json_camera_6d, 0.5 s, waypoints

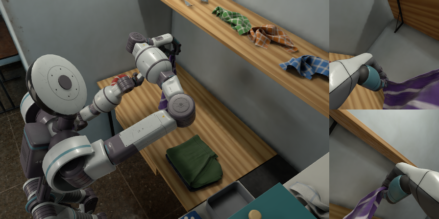R 51 -317 1488, 52 43 74, 77 -61 -19, 0, tips 21 51 152, 29 68 154, 6 67 154. L -22 -212 1746, 95 17 25, 3 76 -65, 0, tips 20 -52 153, 30 -66 156, 7 -62 155. Base. Camera 2212, 2 -70 -71
{"right": {"position": [0.051, -0.317, 1.488], "rotation": [-0.372, -0.668, 0.644, 0.770, -0.609, -0.188], "gripper": 0.000, "thumb": [0.021, 0.051, 0.152], "index": [0.029, 0.068, 0.154], "middle": [0.006, 0.067, 0.154]}, "left": {"position": [-0.022, -0.212, 1.746], "rotation": [0.300, -0.627, -0.719, 0.033, 0.760, -0.649], "gripper": 0.000, "thumb": [0.020, -0.052, 0.153], "index": [0.030, -0.066, 0.156], "middle": [0.007, -0.062, 0.155]}, "base": [0.000, 0.000, 0.000]}

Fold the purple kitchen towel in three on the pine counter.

{"right": {"position": [0.058, -0.304, 1.483], "rotation": [-0.426, -0.655, 0.625, 0.755, -0.637, -0.154], "gripper": 0.000, "thumb": [0.025, 0.077, 0.140], "index": [0.029, 0.050, 0.146], "middle": [0.006, 0.060, 0.150]}, "left": {"position": [-0.040, -0.251, 1.742], "rotation": [0.446, -0.448, -0.775, -0.222, 0.783, -0.580], "gripper": 0.000, "thumb": [0.026, -0.084, 0.139], "index": [0.028, -0.041, 0.145], "middle": [0.007, -0.051, 0.149]}, "base": [0.000, 0.000, 0.000]}
